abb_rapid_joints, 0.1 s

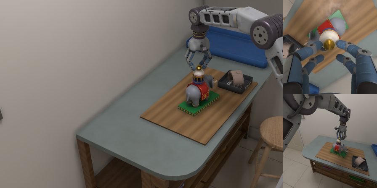R joints 23 37 69 0 74 -68, 914 -255 228, 1 0 -100, 70 71 1, 30, tips 18 -24 146, 18 23 146, -18 23 147, -18 -22 146. Torso joints 348. Base. Camera 243 1106 1131, 49 -66 -58, -82 -57 -5
MoveAbsJ [22.7,37.1,68.8,0.2,73.8,-68.2], vmax, fine, tool0;
g_MoveTo 30.2;
Set_thumb [18.4,-23.5,146.1];
Set_index [18.4,22.7,146.4];
Set_middle [-18.4,22.7,146.7];
Set_ring [-18.4,-22.3,146.2];
Set_torso [348.4];
Set_base [0.0,0.0,0.0];

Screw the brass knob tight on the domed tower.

MoveAbsJ [21.9,37.1,68.7,-0.2,73.8,-95.8], vmax, fine, tool0;
g_MoveTo 30.5;
Set_thumb [18.4,-23.5,146.2];
Set_index [18.4,22.6,146.4];
Set_middle [-18.4,22.1,145.9];
Set_ring [-18.4,-22.6,146.3];
Set_base [0.0,0.2,0.0];
